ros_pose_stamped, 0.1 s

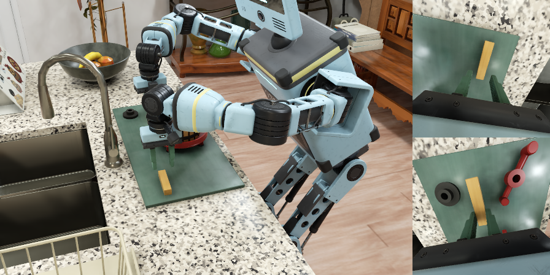R 535 -186 59, 1 -1 -100, -100 -9 -1, 21. L 586 207 74, 0 0 -100, 100 -4 0, 40. Base. Camera 801 1272 814, -27 -81 -52, -95 31 0
right_pose: {position: {x: 0.5347, y: -0.1856, z: 0.0587}, orientation: {x: -0.739, y: 0.673, z: -0.005, w: 0.000}}
right_gripper: {position: 0.0208}
left_pose: {position: {x: 0.5862, y: 0.2073, z: 0.0736}, orientation: {x: 0.721, y: 0.693, z: -0.003, w: 0.001}}
left_gripper: {position: 0.0401}
base: {forward: 0.0000, left: 0.0000, turn_left: 0.000}

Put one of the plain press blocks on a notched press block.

right_pose: {position: {x: 0.5265, y: -0.1706, z: 0.1017}, orientation: {x: -0.779, y: 0.627, z: -0.005, w: 0.001}}
right_gripper: {position: 0.0122}
left_pose: {position: {x: 0.5862, y: 0.2074, z: 0.0734}, orientation: {x: 0.721, y: 0.693, z: -0.003, w: 0.001}}
